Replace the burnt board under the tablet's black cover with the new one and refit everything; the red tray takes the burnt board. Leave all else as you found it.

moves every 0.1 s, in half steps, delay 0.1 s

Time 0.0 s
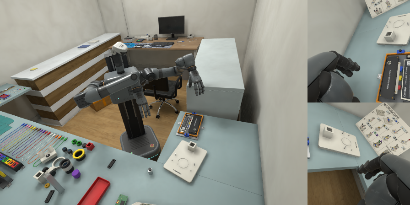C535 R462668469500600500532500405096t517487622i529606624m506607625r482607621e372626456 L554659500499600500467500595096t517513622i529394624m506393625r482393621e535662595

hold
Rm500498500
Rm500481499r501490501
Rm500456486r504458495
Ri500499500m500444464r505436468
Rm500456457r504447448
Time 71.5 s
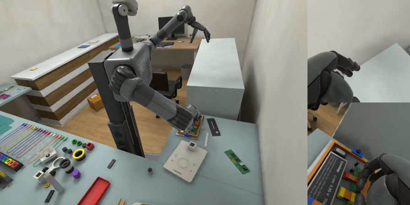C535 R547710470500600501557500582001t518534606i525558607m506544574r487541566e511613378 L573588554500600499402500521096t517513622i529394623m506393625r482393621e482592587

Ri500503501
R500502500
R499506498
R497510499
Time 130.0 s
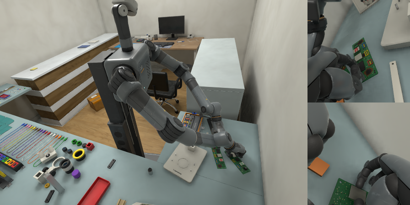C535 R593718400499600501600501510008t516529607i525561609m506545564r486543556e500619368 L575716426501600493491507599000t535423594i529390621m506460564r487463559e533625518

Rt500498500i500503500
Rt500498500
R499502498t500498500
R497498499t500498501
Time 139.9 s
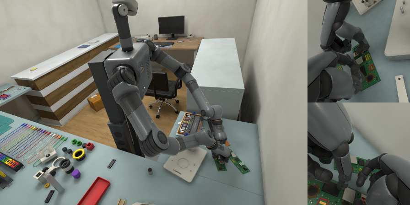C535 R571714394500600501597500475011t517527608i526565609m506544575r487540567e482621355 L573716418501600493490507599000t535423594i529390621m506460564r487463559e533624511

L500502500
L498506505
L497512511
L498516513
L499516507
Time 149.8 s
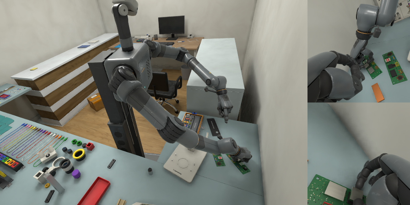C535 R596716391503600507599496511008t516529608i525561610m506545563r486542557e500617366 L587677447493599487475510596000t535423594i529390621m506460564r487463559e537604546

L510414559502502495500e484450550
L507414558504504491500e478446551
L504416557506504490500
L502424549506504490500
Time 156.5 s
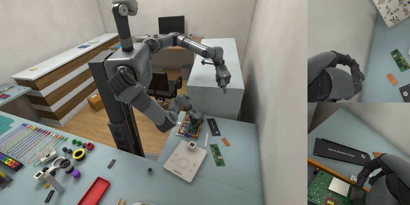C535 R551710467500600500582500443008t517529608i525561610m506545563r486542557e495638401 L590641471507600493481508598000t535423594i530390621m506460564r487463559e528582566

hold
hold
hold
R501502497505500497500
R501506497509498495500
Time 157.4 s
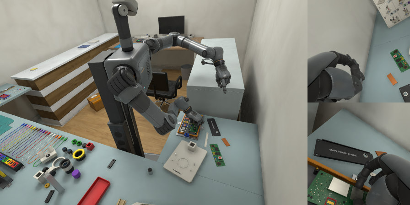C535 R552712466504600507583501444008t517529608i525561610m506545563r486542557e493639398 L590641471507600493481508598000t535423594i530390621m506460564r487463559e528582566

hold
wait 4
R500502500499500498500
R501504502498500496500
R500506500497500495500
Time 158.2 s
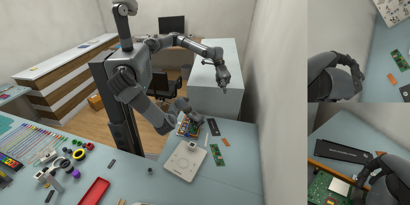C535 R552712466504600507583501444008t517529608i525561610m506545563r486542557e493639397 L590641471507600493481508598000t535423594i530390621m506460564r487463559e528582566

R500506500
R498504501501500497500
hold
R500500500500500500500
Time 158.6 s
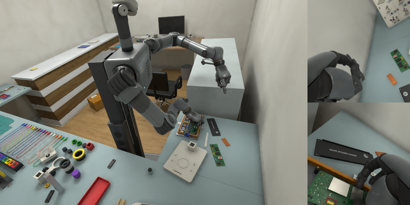C535 R552713467507600506583498444008t517529608i525561610m506545563r486542557e493639398 L590641471507600493481508598000t535423594i530390621m506460564r487463559e528582566

hold
Rt503510496i499490495
Rt501504499i500496499
Rt500499500i500501500
Rt500498500i500502500
Rt500498500i500503500
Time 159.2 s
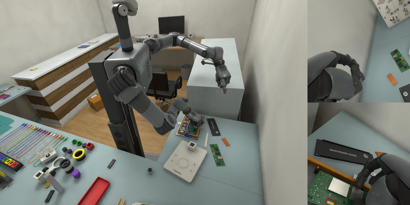C535 R552713467507600506583498444008t517529608i525561610m506545563r486542557e493639398 L590641471507600493481508598000t535423594i530390621m506460564r487463559e528582566

Rt500497500i500503500
Rt500499500i500503500
Ri500503500
hold
R500498500
R500494500i500502501
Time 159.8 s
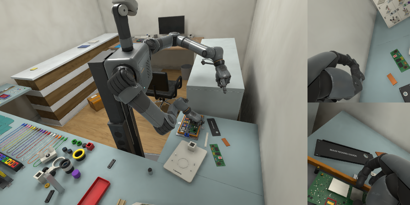C535 R552713467507600506583498444012t517527608i526565609m506545563r486542557e493639398 L590641471507600493481508598000t535423594i530390621m506460564r487463559e528582566

Ri500502500m500500502r500499502
Ri500500499m500499505r500499505
Ri500499499m500498507r500498506
Rm500499508r500499506
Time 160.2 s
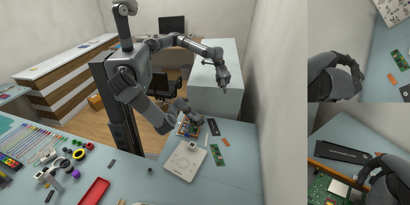C535 R552712467507600506583498444013t517526608i526567609m506545565r487541559e493639398 L590641471507600493481508598000t535423594i530390621m506460564r487463559e528582566

R500498500t501502499i500498500m500500507r500499506
R500490500t501503499i500498499r500500504
R499482498500496500500t501502500i500498500
R497480499498484501500t501503499i500497499m500501500r500501500
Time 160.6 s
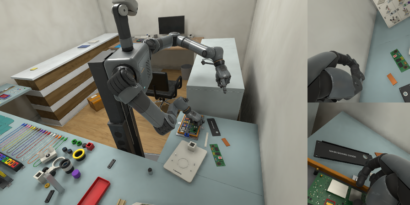C535 R552711467507600506583498444010t517528608i526565609m506544574r487540566e493639398 L590641471507600493481508598000t535423594i530390621m506460564r487463559e528582566

R496482500497470499500t501507497i500493497m500500497r500500497e516482466
R490486499497464499500t500500499i500499500m500500501r500499500e516478459
R487490498498464501500t499498501i500502501m500500501r500500501e512480459
R486492499498464501500t499496502m500500502r500500502e509482463
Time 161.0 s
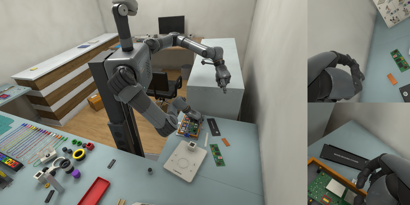C535 R551707467506600506592496461003t518533606i525560607m506544573r487540565e495636391 L590641471507600493481508598000t535423594i530390621m506460564r487463559e528582566

R484492500498464501500e509480463
R482494501498464501500e508480466
R481496499498464501500e508478468
R483498498498464501500e509478470
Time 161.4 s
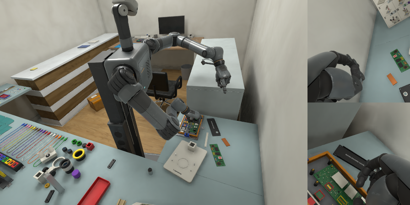C535 R547706467504600506599496487008t517529607i525563609m506544575r487540567e497632383 L590641471507600493481508598000t535423594i530390621m506460564r487463559e528582566

R484498500498464501500e510476472
R482500501498464501500e511476474
R483500498498466501500e510476476
R483500498498464501500e511476478
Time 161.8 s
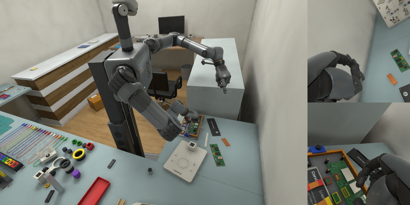C535 R543705466503600505599496515008t517529608i525563609m506544575r487540567e499626377 L590641471507600493481508598000t535423594i530390621m506460564r487463559e528582566

R481500499498464501500e512474480
R482500501498464501500
R484500500498464501500
R483500498498464501500
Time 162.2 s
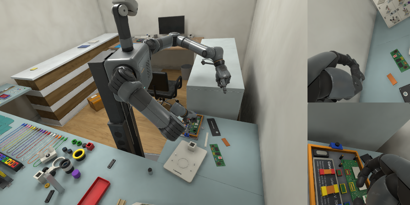C535 R539705466502600504591497541008t517529608i525563609m506544575r487540567e502621373 L590641471507600493481508598000t535423594i530390621m506460564r487463559e528582566

R481502499498464501500
R484502500498464501500
R484504500498466501500e520470498
R487508501498466501500
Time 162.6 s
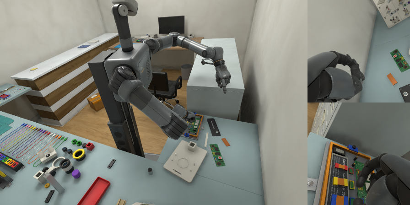C535 R535706466501600502576498565008t517529608i525563609m506544575r487540567e504616370 L590641471507600493481508598000t535423594i530390621m506460564r487463559e528582566

R488512500498466501500
R493514499498476501500
R496514500498486501500
R498510501
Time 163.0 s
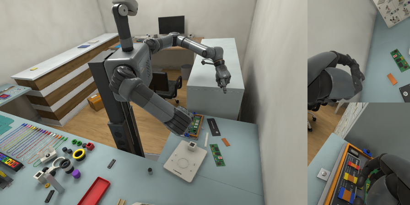C535 R532708466500600501559499581008t517529608i525563609m506544575r487540567e507612371 L590641471507600493481508598000t535423594i530390621m506460564r487463559e528582566

hold
hold
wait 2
R502504499500504500500
R502510499500506500500
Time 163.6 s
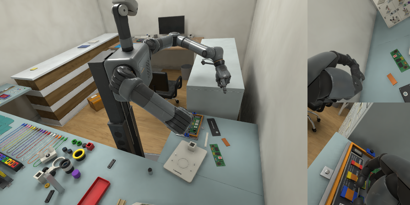C535 R532709466500600501557500582008t517529608i525563609m506544575r487540567e508612372 L590641471507600493481508598000t535423594i530390621m506460564r487463559e528582566

R502512499500508500500
R502512499500508500500
R500508500
R500506500
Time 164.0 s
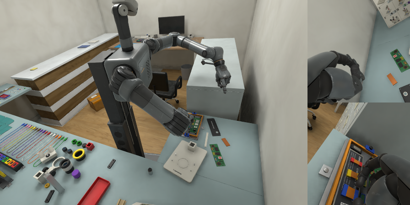C535 R533712466500600501562500579008t517529608i525563609m506544575r487540567e506615372 L590641471507600493481508598000t535423594i530390621m506460564r487463559e528582566

R500504500
hold
hold
Rt500503500i500498500
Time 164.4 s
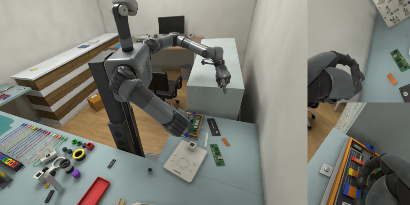C535 R533713466500600501562500578008t517529608i525563609m506544575r487540567e506616372 L590641471507600493481508598000t535423594i530390621m506460564r487463559e528582566

Rt500505500i500496500
Ri500496500
Ri500496500
Rt501502498i500497498m500500499r500500499
Rt501507496i499493496m500500497r500500497
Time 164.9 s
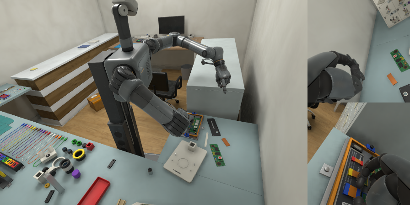C535 R533712466500600501562500579005t517531608i525561610m506544575r487540567e506615372 L590641471507600493481508598000t535423594i530390621m506460564r487463559e528582566

Rt502511494i499490493
Ri499490495m500500497r500500497
Rt502512495i499489494m500500497r500500497
Rm500500497r500500497
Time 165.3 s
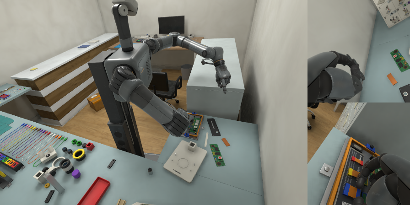C535 R533713466500600501562500579005t517531608i525561609m506544572r487540563e506615372 L590641471507600493481508598000t535423594i530390621m506460564r487463559e528582566

Rm500500497r500500497
Rm500500497r500500497
hold
R500494500m500500497r500501497
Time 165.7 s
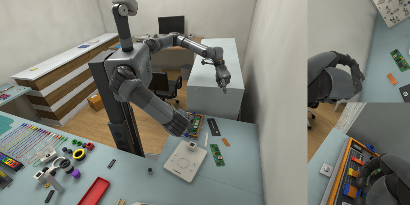C535 R533713466500600501562500578005t517531608i525561609m506544568r487540560e506615372 L590641471507600493481508598000t535423594i530390621m506460564r487463559e528582566

R500488500
R504484498m500500497
R509480495500498500500
R525484488500496500500m500501498r500501499
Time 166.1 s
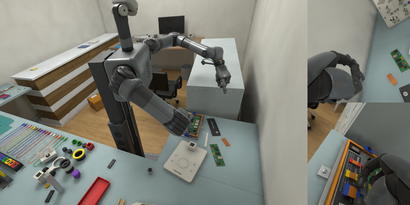C535 R533710466500600501562500579005t517531608i525561609m506544565r487541557e506614372 L590641471507600493481508598000t535423594i530390621m506460564r487463559e528582566

R538492481500494500500
R538502481501494502500
R531510485501496502500
R517514493500496500500
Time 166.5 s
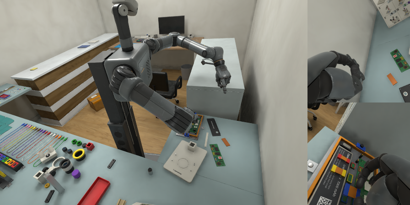C535 R541709462499600501559500581005t517531608i525561609m506545563r486542556e509609371 L590641471507600493481508598000t535423594i530390621m506460564r487463559e528582566

R505514497
hold
hold
R500500500
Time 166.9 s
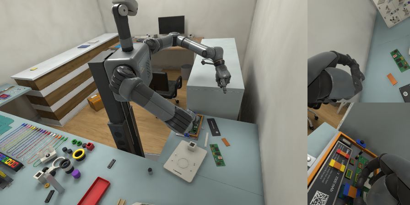C535 R542711462499600501557500582006t517531608i525561609m506545563r486542556e508611372 L590641471507600493481508598000t535423594i530390621m506460564r487463559e528582566

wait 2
R500502500496502502500
R500506500496504505500e519484517
R501508502497502504500
R501508502498500501500
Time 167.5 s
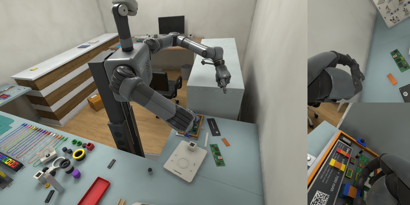C535 R542712461498600499559502581006t517531608i525561609m506545563r486542556e510609373 L590641471507600493481508598000t535423594i530390621m506460564r487463559e528582566

hold
hold
Rt502509496i499492496
Rt501503499i500497499
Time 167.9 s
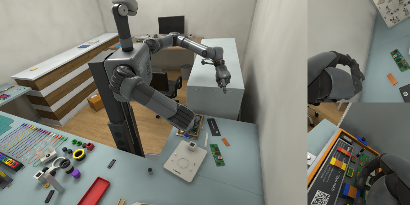C535 R542713462497600498559503581006t516531608i525561609m506545563r486542556e511609374 L590641471507600493481508598000t535423594i530390621m506460564r487463559e528582566

Rt500499500i500501500
Rt500498500
Rt500497500i500503500
Rm500500501r500500501
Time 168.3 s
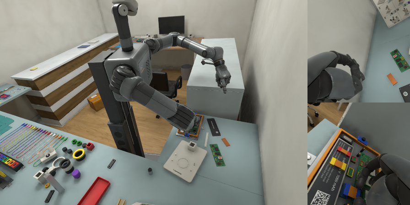C535 R542713462497600498559503581006t516530608i525561609m506545563r486542556e511609374 L590641471507600493481508598000t535423594i530390621m506460564r487463559e528582566

R500500500m500499505r500499505
Rt501500500m500498507r500497506
R500498500m500498507r500498507
R500490500m500500506r500499505
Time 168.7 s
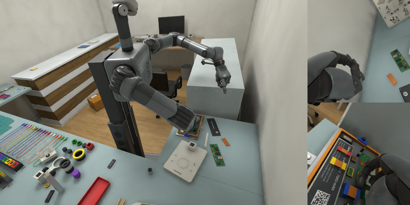C535 R542713462497600498559503581009t516528608i525564609m506544567r487541560e511609374 L590641471507600493481508598000t535423594i530390621m506460564r487463559e528582566

R500482500m500501505r500500504
R496472509
R491468521502498499500t500502499i500498500
R483476539504496498500i500498499
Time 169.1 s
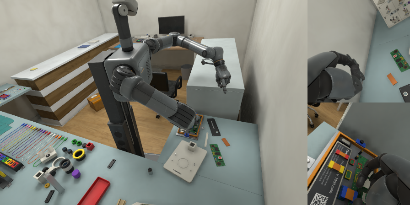C535 R542709462497600498559503581009t517528608i525564609m506544574r487540566e512606374 L590641471507600493481508598000t535423594i530390621m506460564r487463559e528582566

R477488554503496496500t500502500i500498500
R476502552t501502499i500497499
R481510540502498499500t501506497i500494497m500500497r500501498
R491516521502498499500t500499500i500499500m500499500r500500501
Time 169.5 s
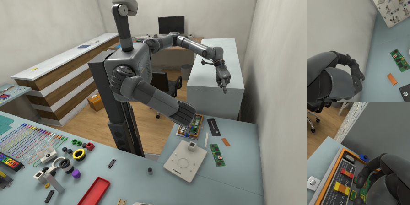C535 R538706472499600500557501582006t517531607i525561608m506544575r487540566e513608378 L590641471507600493481508598000t535423594i530390621m506460564r487463559e528582566

R497516506t499499501i500502501m500500501r500500501
R500510500t499497502m500500502
hold
hold
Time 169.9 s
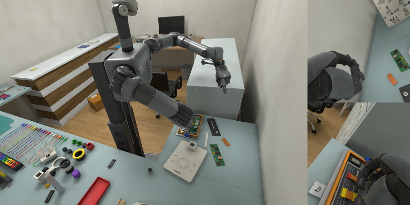C535 R536709475500600501556500583005t517531607i525561608m506544575r487540567e512612380 L590641471507600493481508598000t535423594i530390621m506460564r487463559e528582566

hold
hold
R502504499
R502508499500498500500
